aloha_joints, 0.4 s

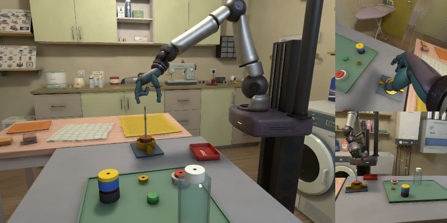R joints 27 18 30 106 40 30 -35, 544 108 1045, -8 40 -91, 98 21 0, 44, tips 15 7 124, 15 87 126, 6 44 74, -10 40 66, -21 40 59. Torso joints 664. Base. Camera 549 941 1187, -9 -97 -22, -100 10 0
[0.475, 0.314, 0.523, 1.858, 0.690, 0.516, -0.611, 0.45, 0.015, 0.007, 0.124, 0.015, 0.087, 0.126, 0.006, 0.044, 0.074, -0.010, 0.040, 0.066, -0.021, 0.040, 0.059, 0.664, 0.000, 0.000, 0.000]

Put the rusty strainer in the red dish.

[0.529, 0.340, 0.490, 1.837, 0.699, 0.521, -0.633, 0.45, 0.015, 0.007, 0.124, 0.015, 0.087, 0.126, 0.006, 0.044, 0.075, -0.010, 0.040, 0.066, -0.021, 0.040, 0.059, 0.664, 0.000, 0.000, 0.000]
